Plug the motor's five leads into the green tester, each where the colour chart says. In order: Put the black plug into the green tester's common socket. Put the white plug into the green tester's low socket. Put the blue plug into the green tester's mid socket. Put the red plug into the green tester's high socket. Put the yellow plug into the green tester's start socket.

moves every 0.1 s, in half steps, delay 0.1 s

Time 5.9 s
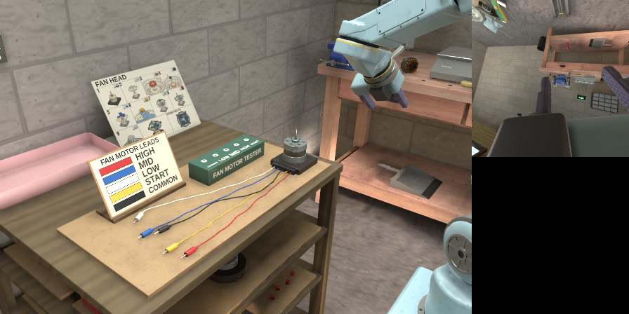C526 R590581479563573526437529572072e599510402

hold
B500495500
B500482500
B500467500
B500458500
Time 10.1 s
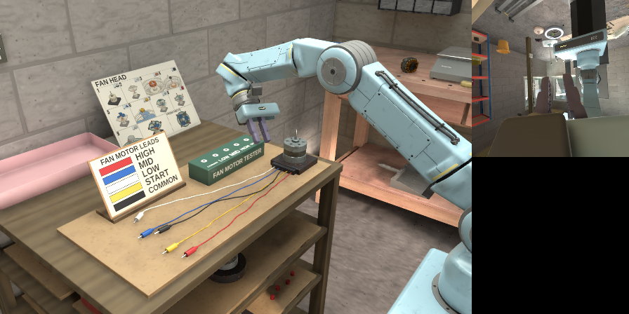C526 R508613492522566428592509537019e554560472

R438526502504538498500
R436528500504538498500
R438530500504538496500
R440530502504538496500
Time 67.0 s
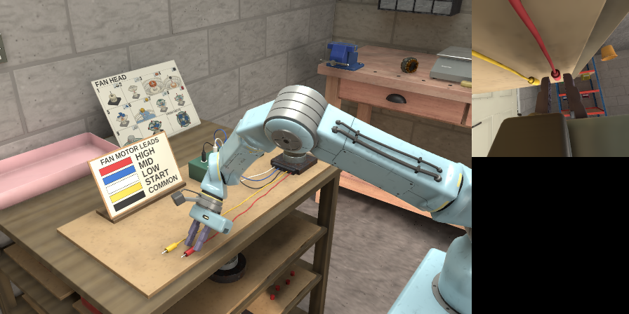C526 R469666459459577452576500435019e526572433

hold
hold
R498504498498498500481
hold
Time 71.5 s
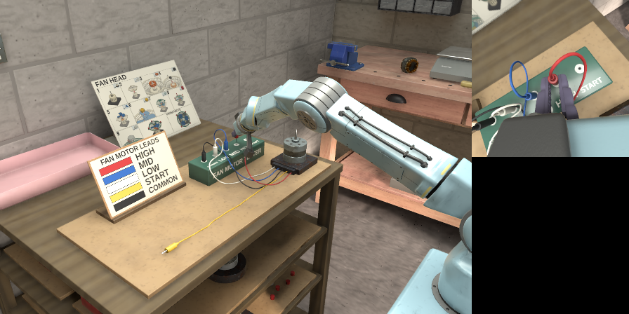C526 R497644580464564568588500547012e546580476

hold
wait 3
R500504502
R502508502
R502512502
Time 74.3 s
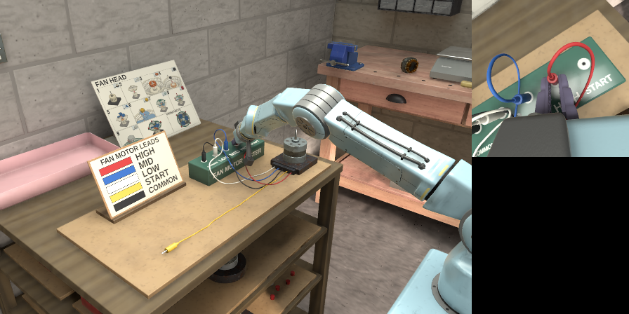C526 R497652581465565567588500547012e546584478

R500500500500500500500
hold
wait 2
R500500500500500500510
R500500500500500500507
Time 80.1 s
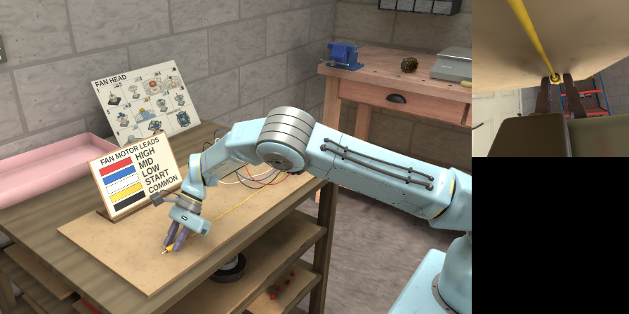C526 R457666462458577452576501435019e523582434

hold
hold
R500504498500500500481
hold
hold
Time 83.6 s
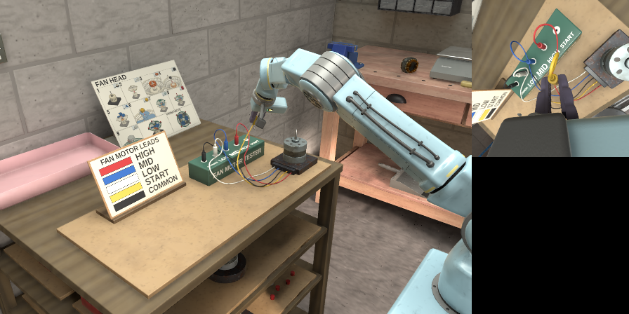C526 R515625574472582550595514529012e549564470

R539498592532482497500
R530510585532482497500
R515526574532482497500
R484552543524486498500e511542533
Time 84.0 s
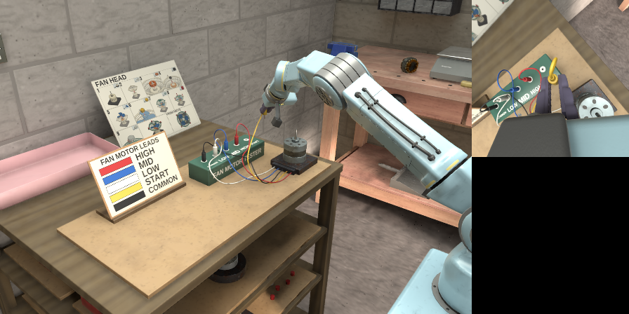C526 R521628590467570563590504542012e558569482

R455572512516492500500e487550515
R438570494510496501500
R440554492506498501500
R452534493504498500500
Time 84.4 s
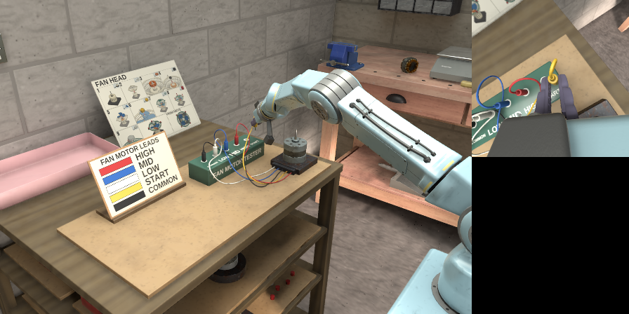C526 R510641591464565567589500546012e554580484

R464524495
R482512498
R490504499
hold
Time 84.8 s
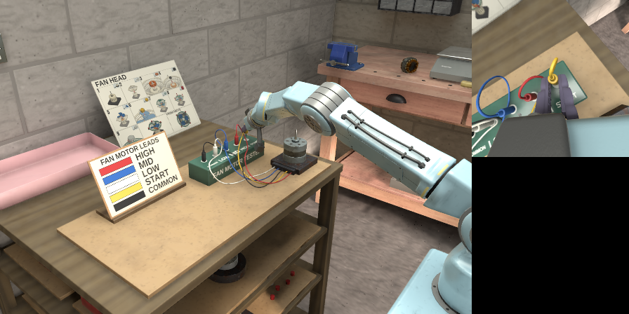C526 R505645591464564568588500547012e551585484

hold
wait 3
R502504500
R504508498
R502510498
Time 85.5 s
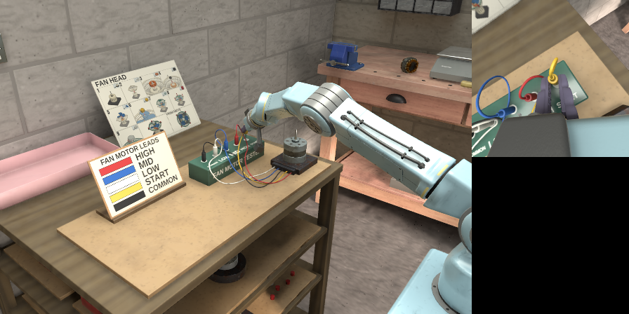C526 R505646590464564568588500547012e551585484

R500510500
R500510500
R500510500
R500510500
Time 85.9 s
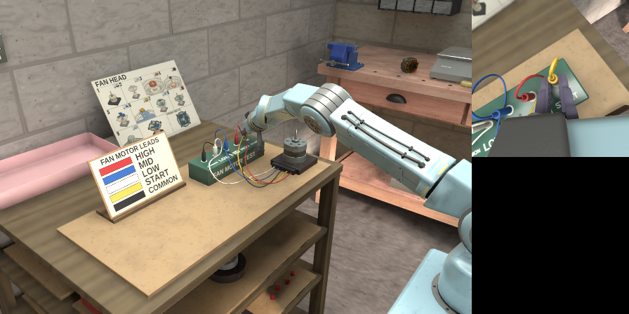C526 R505648590464564568588500547012e551586484

R500510500
R500506500
hold
R500504500
hold
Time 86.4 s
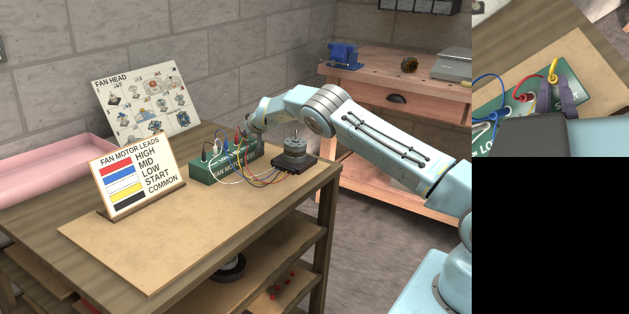C526 R505649590464564568588500547012e552586484

R500506500
R500516500498500500500
R500528500496500498500
R500536500
R500542500496500498500
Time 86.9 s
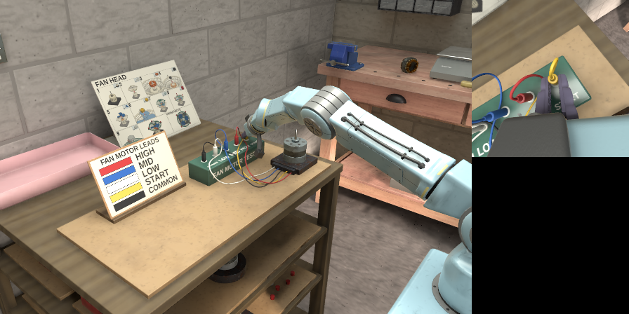C526 R505651590464565568588500547012e551589485

R500540498
R500538498
R500522500494500499500
R500506500496500500500
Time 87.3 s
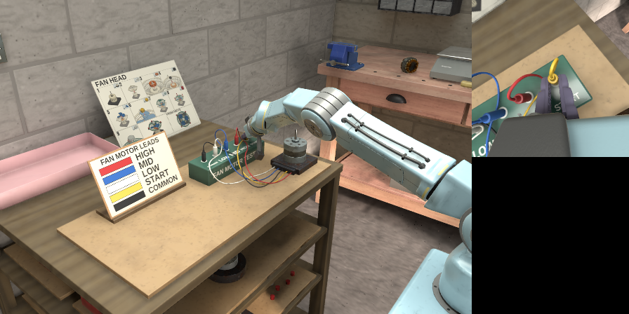C526 R505651590464564568588500547012e552588485

R500498500498500500500
R500496500
R500494500
hold
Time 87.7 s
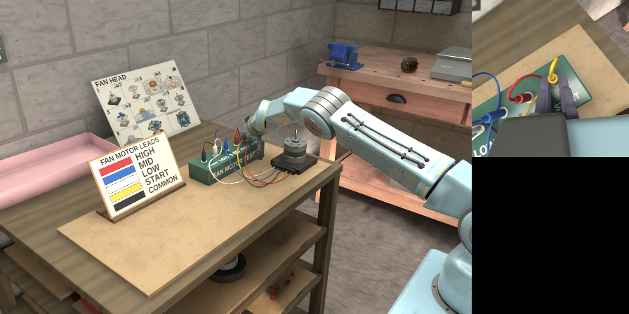C526 R505651591464565567588500547012e552588485

hold
R500500500
hold
hold
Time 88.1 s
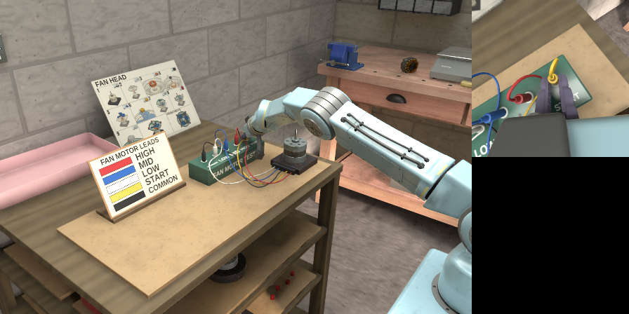C526 R505651591464565568588500547012e552588485

hold
R500500500500500500510
R500500500500500500507
hold
hold
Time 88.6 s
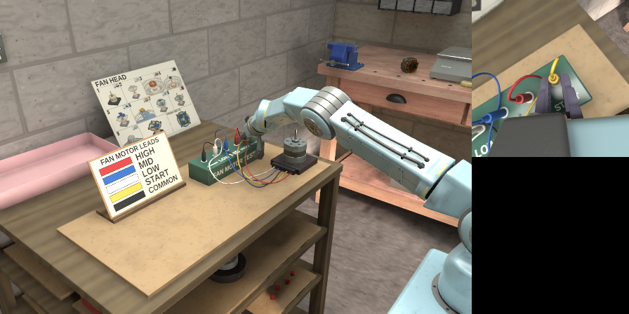C526 R505651590464564568588500547019e552588485

hold
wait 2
R502492496
R505480492
R507466487
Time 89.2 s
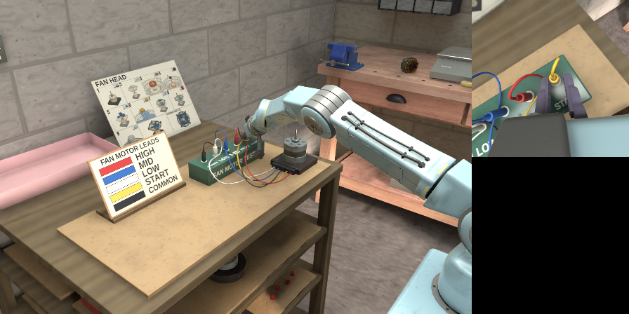C526 R506649590464565568588500547019e552585484

R510456481498500498500
R515444471494500497500
R518432464490500495500
R522424460487500493500
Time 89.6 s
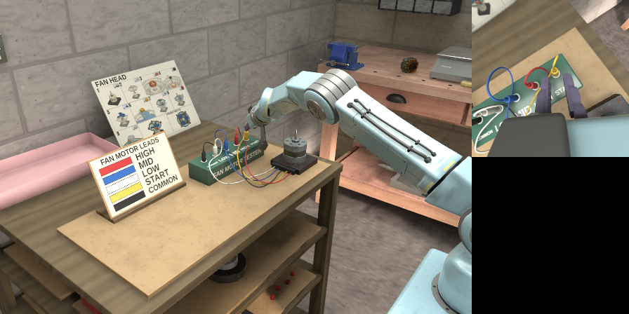C526 R509637584466568565588500547019e552573478

R520426460483500492500
R520434464483500492500
R517446471487500493500
R510462481491500493500
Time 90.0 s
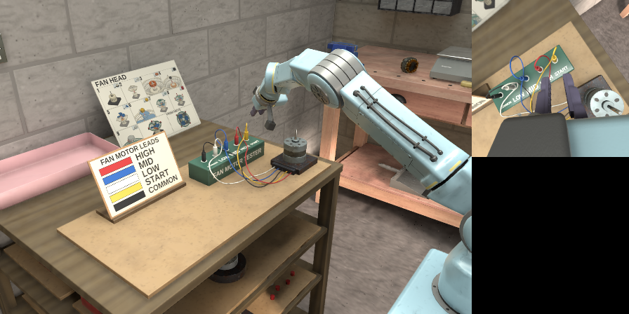C526 R513621576470577557588500547019e552562471

R505478488492500495500
R503490494
hold
hold
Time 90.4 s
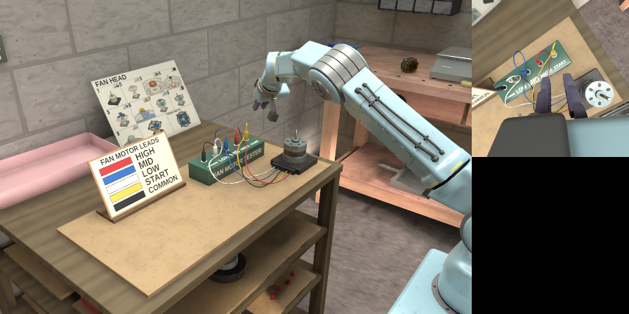C526 R514619575471579555589500547019e552561470

hold
hold
hold
hold
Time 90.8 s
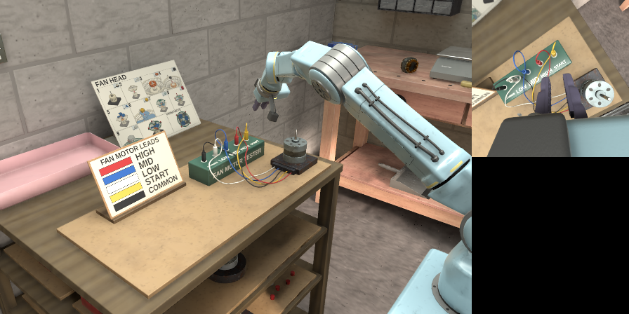C526 R514619575471579555588500547019e552561470

hold
hold
hold
hold
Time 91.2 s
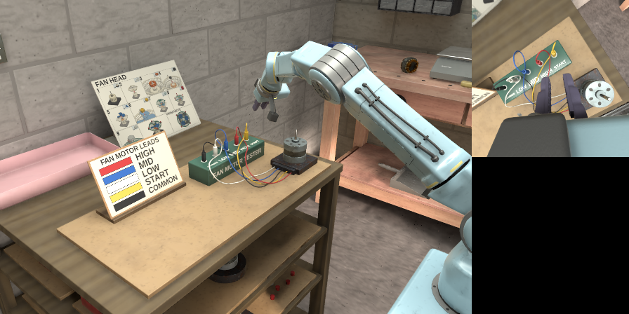C526 R514619575471579555588500547019e552561470

done
